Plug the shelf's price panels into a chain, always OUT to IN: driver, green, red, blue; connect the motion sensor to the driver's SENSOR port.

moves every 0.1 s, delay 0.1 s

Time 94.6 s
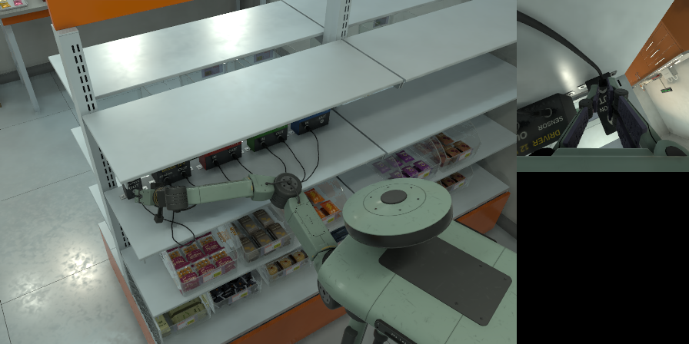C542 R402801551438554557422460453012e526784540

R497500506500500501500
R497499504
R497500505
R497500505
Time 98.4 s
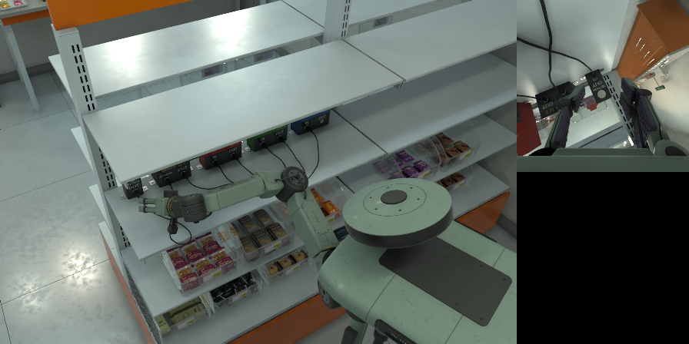C542 R420783521437553556422459452059e529775538

R513490479e497491494
R506496490
R501499497
hold
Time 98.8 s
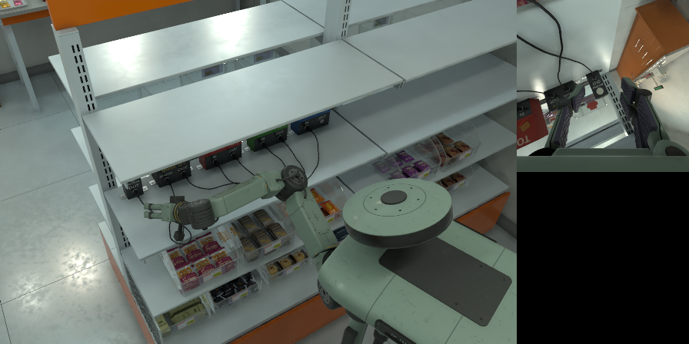C542 R425779512437554556422459452059e528771536

hold
hold
hold
hold
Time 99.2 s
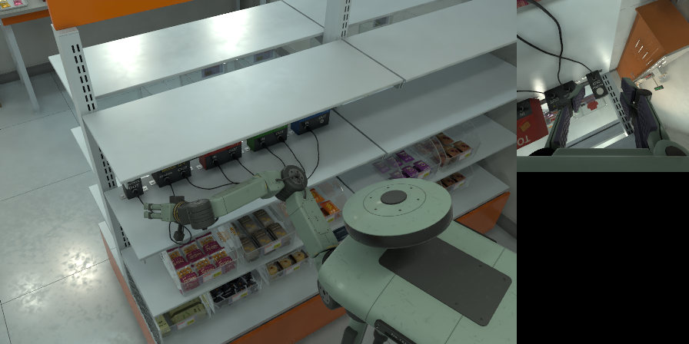C542 R425779512437554556422459453059e528771536

hold
hold
hold
hold
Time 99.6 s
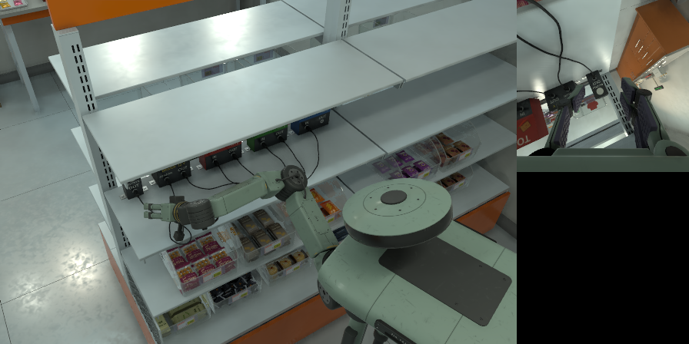C542 R425779512437554556422459453059e528771536

done
